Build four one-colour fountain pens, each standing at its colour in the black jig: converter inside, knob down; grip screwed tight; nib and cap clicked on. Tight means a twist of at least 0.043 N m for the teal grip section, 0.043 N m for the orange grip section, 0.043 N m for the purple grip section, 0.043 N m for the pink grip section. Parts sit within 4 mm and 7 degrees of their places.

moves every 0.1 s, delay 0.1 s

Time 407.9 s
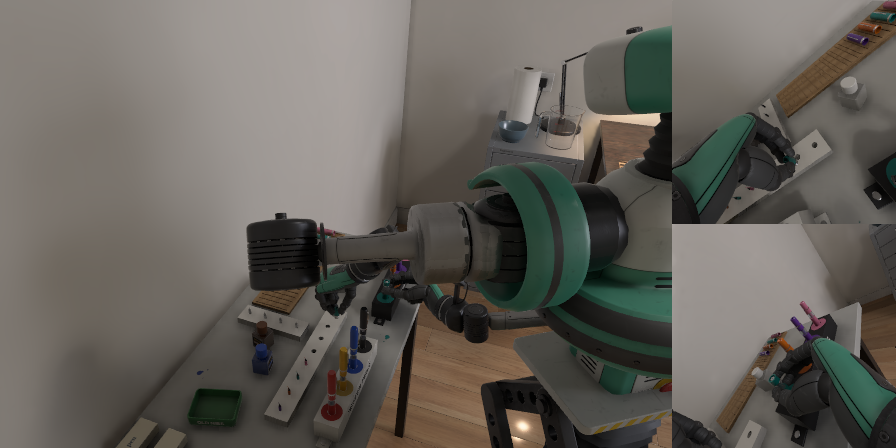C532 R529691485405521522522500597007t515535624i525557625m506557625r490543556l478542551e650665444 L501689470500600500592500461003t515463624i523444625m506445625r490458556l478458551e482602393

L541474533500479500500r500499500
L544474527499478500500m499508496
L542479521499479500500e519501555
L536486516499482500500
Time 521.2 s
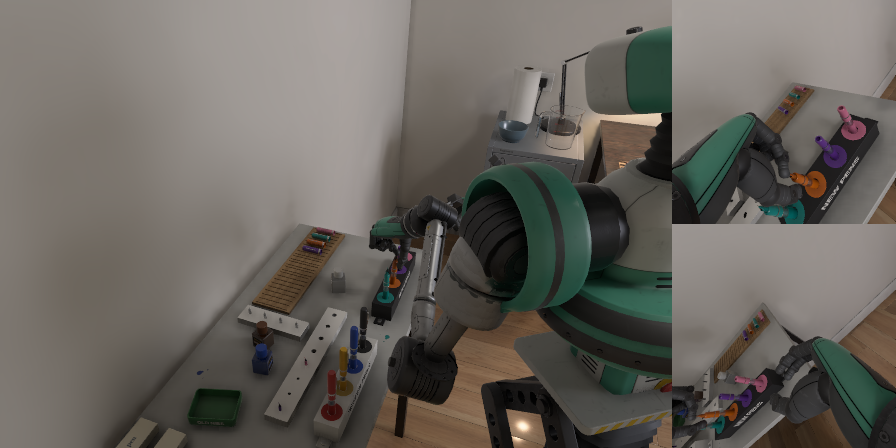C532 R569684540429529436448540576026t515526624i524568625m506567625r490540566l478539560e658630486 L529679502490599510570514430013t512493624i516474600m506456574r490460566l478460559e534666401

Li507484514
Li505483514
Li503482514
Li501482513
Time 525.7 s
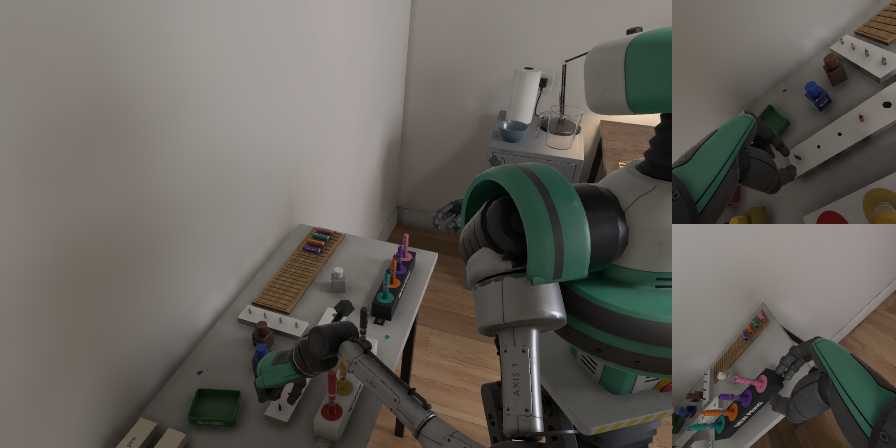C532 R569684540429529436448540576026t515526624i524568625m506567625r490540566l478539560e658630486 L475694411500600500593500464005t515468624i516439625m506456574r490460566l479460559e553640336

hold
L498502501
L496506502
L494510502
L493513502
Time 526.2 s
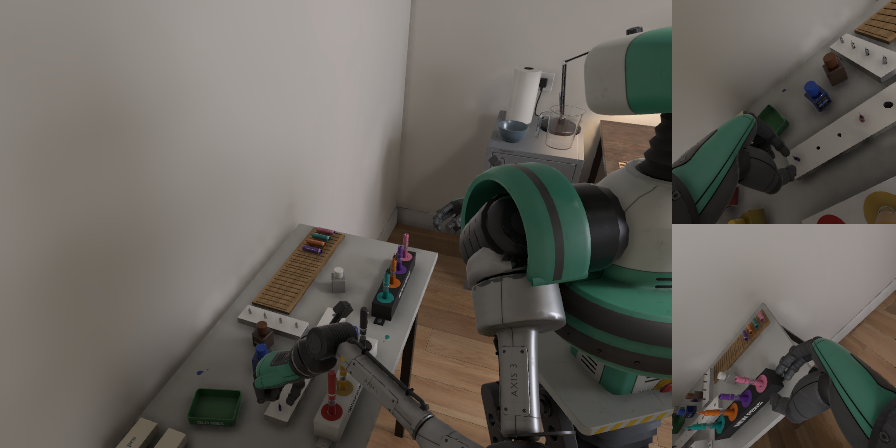C532 R569684540429529436448540576026t515526624i524568625m506567625r490540566l478539560e658630486 L474695411500600500593500464005t515468624i516439625m506456574r490460566l479460559e552641337

L495514502
L497513501
L499508500
L500505500
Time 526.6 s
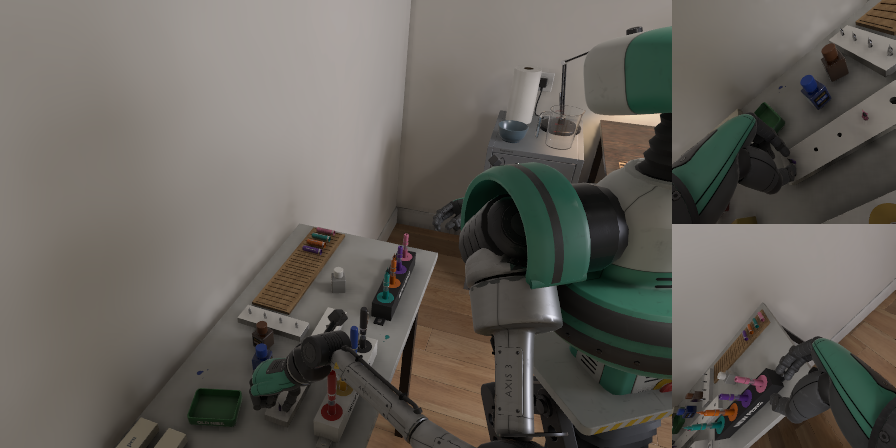C532 R569684540429529436448540576026t515526624i524568625m506567625r490540566l478539560e658630486 L472701412500600500593500464005t515468624i516439625m506456574r490460566l479460559e551643339

hold
hold
hold
Lt500496500i500504500
L501500500
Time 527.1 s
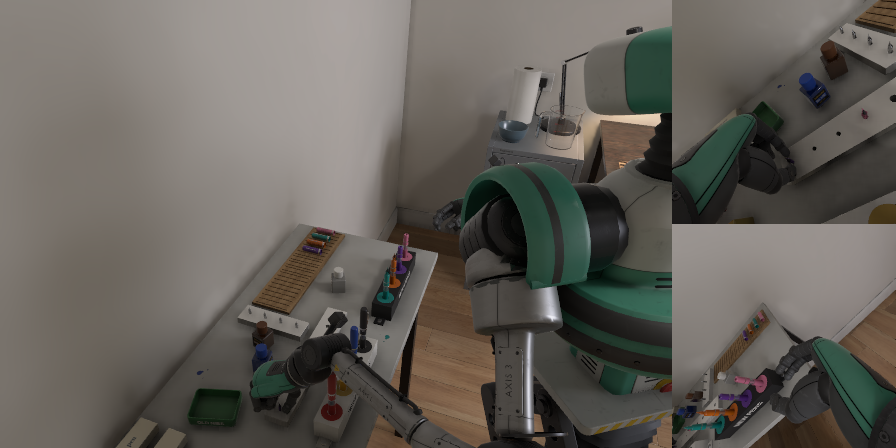C532 R569684540429529436448540576026t515526624i524568625m506567625r490540566l478539560e658630486 L472702412500600500593500464005t515468624i516439625m506456574r490460566l479460559e551643339

Lt500496500i500505500
L501499501t500496500i501505500
Lt500496500i501505500
Lt500496500i501505500
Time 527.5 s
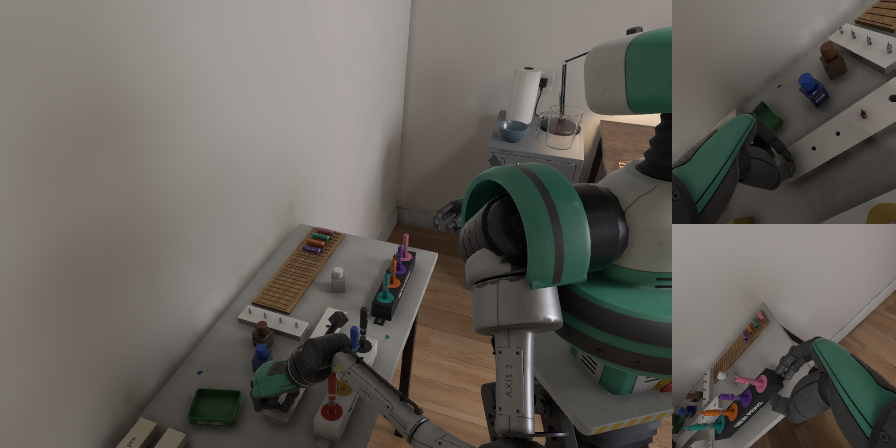C532 R569684540429529436448540576026t515526624i524568625m506567625r490540566l478539560e658630486 L473702412500600500593500464000t515463624i516445626m506456574r490460566l479460559e551643339

Lt500498499i500503499
Lt500497499i500504498m500500498r500500498l500500499
Lm500500497r500500497l500500498
L500499499t501496499i500501499m500500497
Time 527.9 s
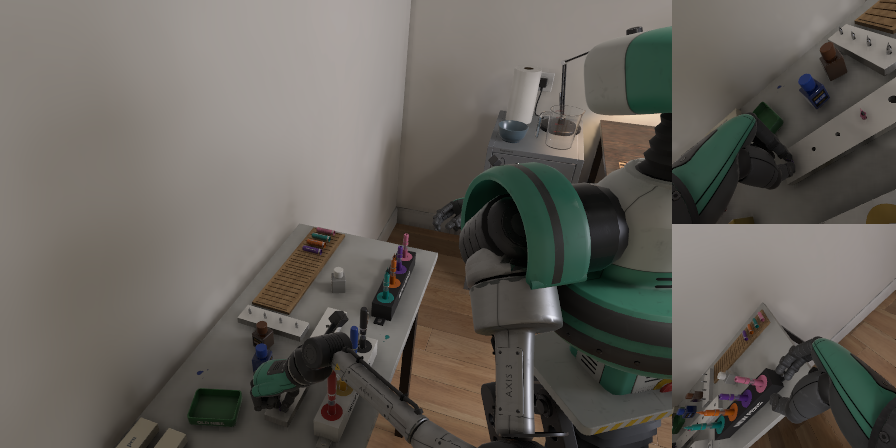C532 R569684540429529436448540576026t515526624i524568625m506567625r490540566l478539560e658630486 L472701412500600500593500464000t515463625i516448626m506456573r490460565l479460559e551643339

L501497499m500500497r500499498l500500498
L501496500
hold
Li500499499r500500499
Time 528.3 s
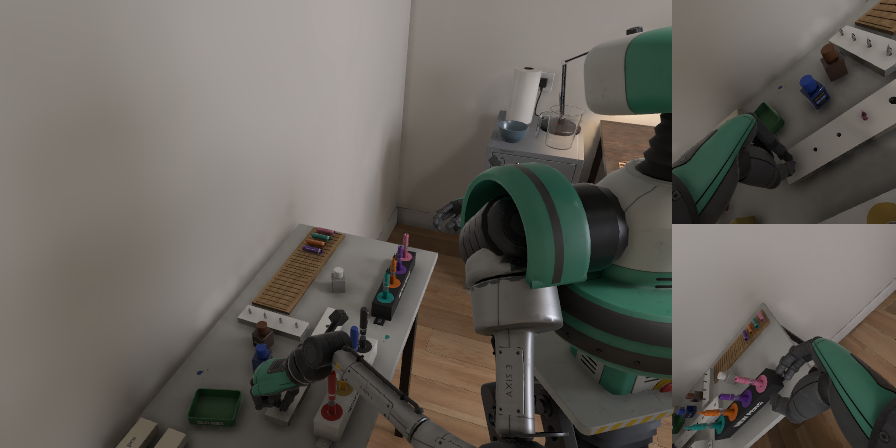C532 R569684540429529436448540576026t515526624i524568625m506567625r490540566l478539560e658630486 L473700412500600500593500464000t515462624i517449625m506456570r490459563l479460556e551643339

hold
hold
Lt501498499i500499500
Lt500499500
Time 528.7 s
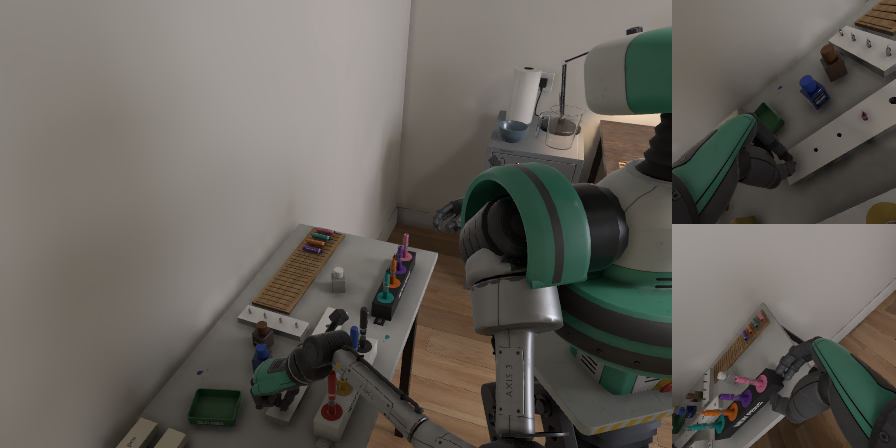C532 R569684540429529436448540576026t515526624i524568625m506567625r490540566l478539560e658630486 L473700412500600500593500464000t515462624i517450625m506456569r490459562l479460556e551643339

Lt500501500
Lt500502500i499497501
Lt500502500i499496501
Lt500503500i499495502
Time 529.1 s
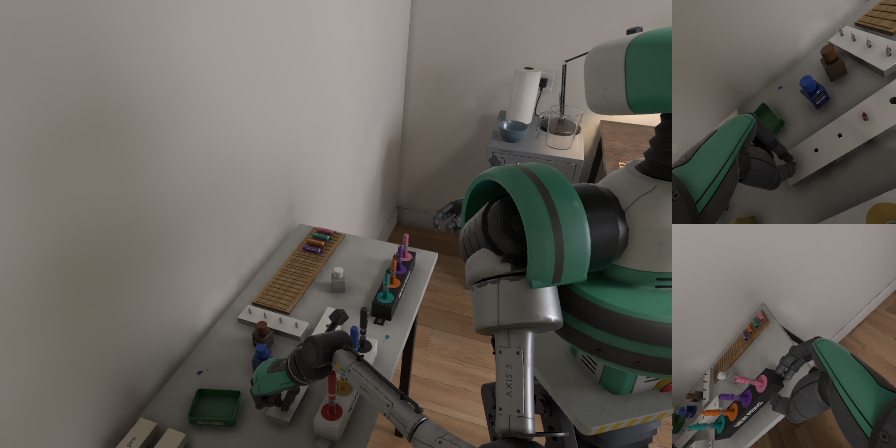C532 R569684540429529436448540576026t515526624i524568625m506567625r490540566l478539560e658630486 L473700412500600500593500464000t514464625i517449625m506456569r490459562l479460556e551643339

Lt500508500i498488501m500500502r500500502l500500501
Lt501506500i499490500m500500503l500500502
Lt500502500m500500502
Lt501498500i500498499m500500502r500500502l500500502
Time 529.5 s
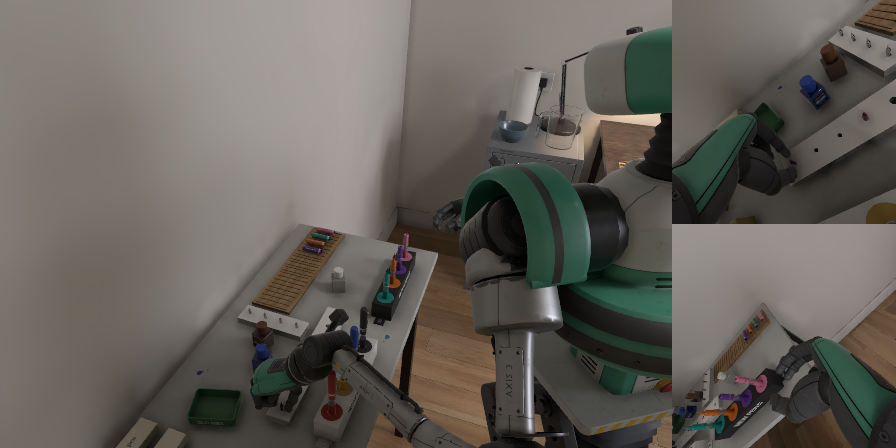C532 R569684540429529436448540576026t515526624i524568625m506567625r490540566l478539560e658630486 L473700412500600500593500464008t515471625i515439626m506456572r490459564l478460557e551643339

Lt500497500m500500502
Lr500500502
L500499500
L500498500
L500495500
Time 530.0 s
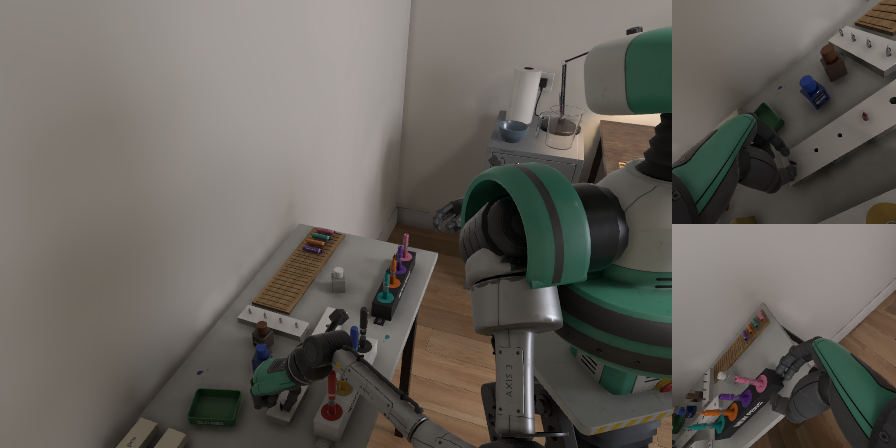C532 R569684540429529436448540576026t515526624i524568625m506567625r490540566l478539560e658630486 L473700412500600500593500464006t515468625i516439625m506456574r490459566l478460559e551643339

L501492499
L502490498
L504488497
L506489497
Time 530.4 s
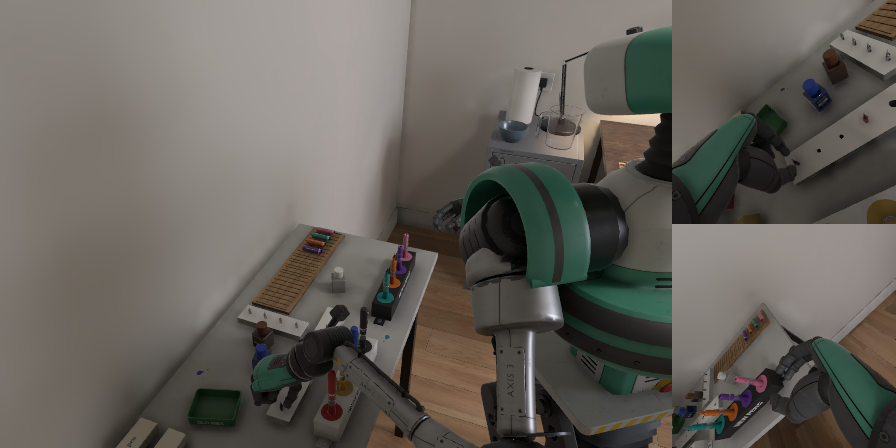C532 R569684540429529436448540576026t515526624i524568625m506567625r490540566l478539560e658630486 L473697412500600500593500464006t515468625i516439625m506456574r490459566l478460559e551642338

L506493497
L503496499
L501498500
L500499500
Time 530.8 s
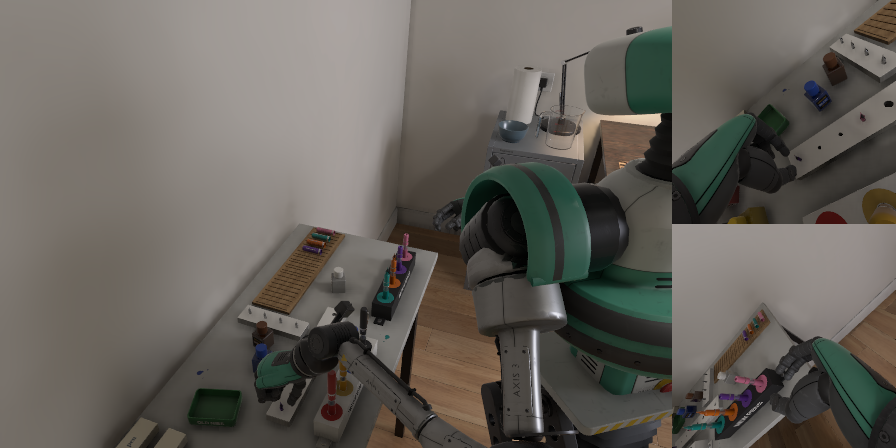C532 R569684540429529436448540576026t515526624i524568625m506567625r490540566l478539560e658630486 L475694411500600500593500464006t515468625i516439625m506456574r490459566l478460559e553641337

hold
hold
L499503501
L497506502
L496510503
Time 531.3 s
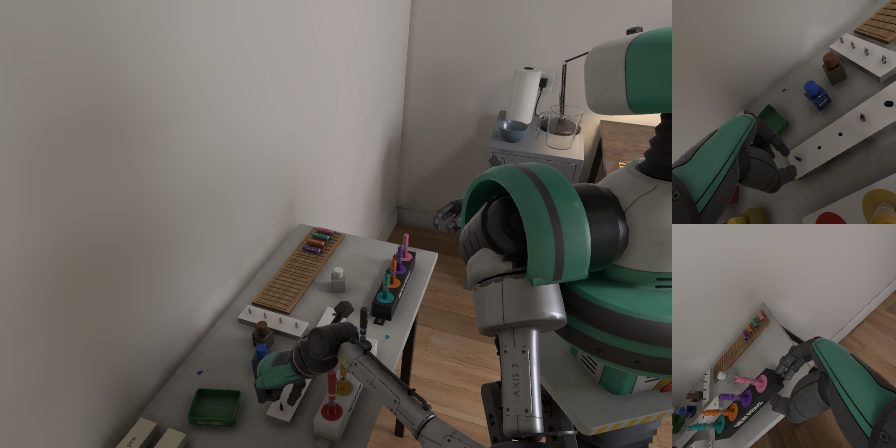C532 R569684540429529436448540576026t515526624i524568625m506567625r490540566l478539560e658630486 L475695411500600500593500464006t515468625i516439625m506456574r490459566l478460559e553641337

L495513502e495503503
L497514501
L499512500
L500508500
